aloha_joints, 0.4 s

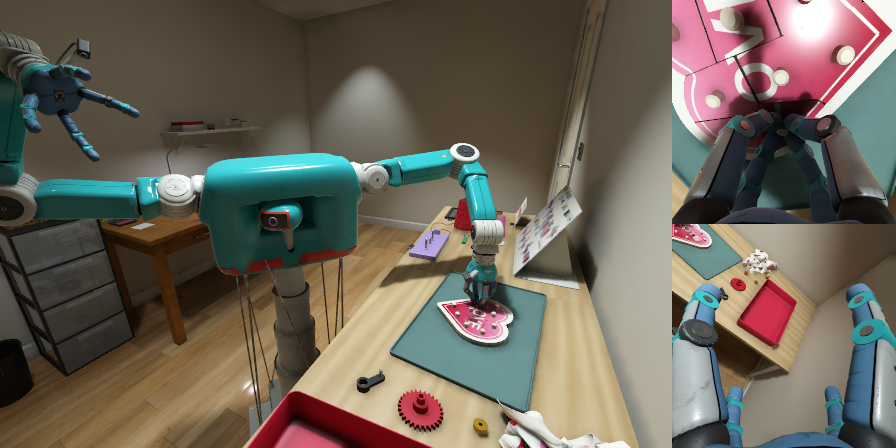R joints 46 89 30 111 -55 93 -71, 299 -334 580, 58 63 -53, 68 -72 -12, 126, tips 0 -73 123, 72 0 123, 0 72 123, -72 0 123. L joints 9 99 -39 115 -96 58 -84, 290 514 38, 0 1 -100, -35 -94 -1, 8, tips 0 10 123, 11 0 123, 0 -11 123, -10 0 123. Torso joints 457. Base. Camera 926 -108 570, -90 27 -33, 30 95 -4
[0.150, 1.727, -0.680, 2.016, -1.676, 1.007, -1.468, 0.06, 0.000, 0.010, 0.123, 0.011, 0.000, 0.123, 0.000, -0.011, 0.123, -0.010, 0.000, 0.123, 0.807, 1.562, 0.526, 1.939, -0.952, 1.624, -1.239, 1.00, 0.000, -0.073, 0.123, 0.072, 0.000, 0.123, 0.000, 0.072, 0.123, -0.072, 0.000, 0.123, 0.457, 0.000, 0.000, 0.000]

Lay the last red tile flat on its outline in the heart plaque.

[0.147, 1.722, -0.683, 2.011, -1.683, 1.003, -1.469, 0.00, 0.000, 0.004, 0.120, 0.003, 0.000, 0.119, 0.000, -0.005, 0.120, -0.002, 0.000, 0.120, 0.807, 1.562, 0.525, 1.939, -0.952, 1.623, -1.239, 1.00, 0.000, -0.073, 0.123, 0.072, 0.000, 0.123, 0.000, 0.072, 0.123, -0.072, 0.000, 0.123, 0.457, 0.000, 0.000, 0.000]
